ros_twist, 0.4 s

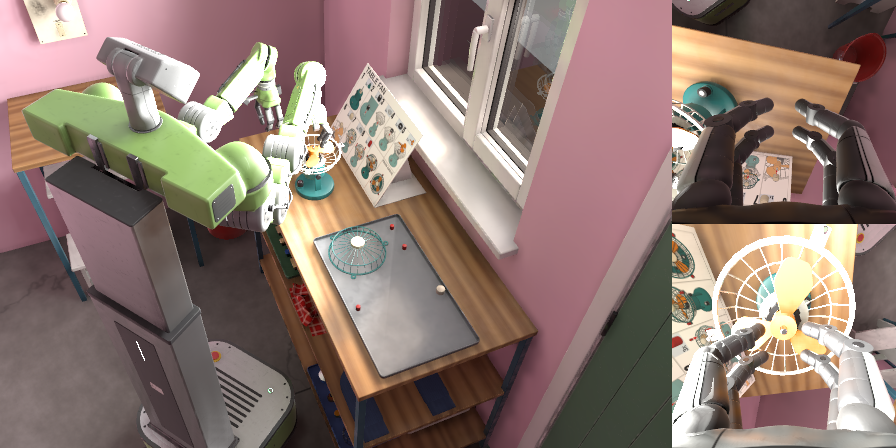R 646 9 184, 0 0 -100, -72 70 0, 40, tips 18 -28 146, 18 28 146, -18 28 147, -18 -27 146. L 666 194 170, 0 0 -100, 45 89 0, 23, tips 18 19 146, 18 -20 147, -18 -20 146, -18 19 146. Base. Camera -628 -888 1486, 57 36 -74, 53 -85 0

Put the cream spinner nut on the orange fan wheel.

right_twist: {linear: {x: -0.001, y: 0.000, z: 0.046}, angular: {x: 0.00, y: 0.00, z: 0.00}}
right_gripper: {position: 0.039}
right_thumb: {thumb_x: 0.000, thumb_y: 0.000, thumb_z: 0.000}
right_index: {index_x: 0.000, index_y: 0.000, index_z: 0.000}
right_middle: {middle_x: 0.000, middle_y: 0.000, middle_z: 0.000}
right_ring: {ring_x: 0.000, ring_y: 0.000, ring_z: 0.000}
left_twist: {linear: {x: 0.000, y: 0.000, z: 0.000}, angular: {x: 0.00, y: 0.00, z: 0.00}}
left_gripper: {position: 0.023}
left_thumb: {thumb_x: 0.000, thumb_y: 0.000, thumb_z: 0.000}
left_index: {index_x: 0.000, index_y: 0.000, index_z: 0.000}
left_middle: {middle_x: 0.000, middle_y: 0.000, middle_z: 0.000}
left_ring: {ring_x: 0.000, ring_y: 0.000, ring_z: 0.000}
cmd_vel: {linear: {x: 0.000, y: 0.000}, angular: {z: 0.000}}
